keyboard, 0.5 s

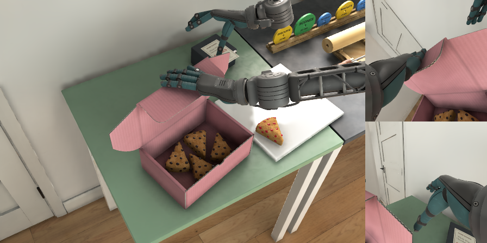R 60 768 902, -60 75 -27, -74 -40 55, 96, tips 15 -12 123, 21 106 124, 4 106 125, -13 107 122. L 26 794 694, -51 85 12, 81 52 -27, 27, tips 56 -106 70, 27 -143 97, 4 -154 102, -17 -145 97. Base. Camera 1009, 0 79 62, 100 1 0

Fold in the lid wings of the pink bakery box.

R> d1 f1 k1 e1 L> f1 z6 thumb -1 1 3
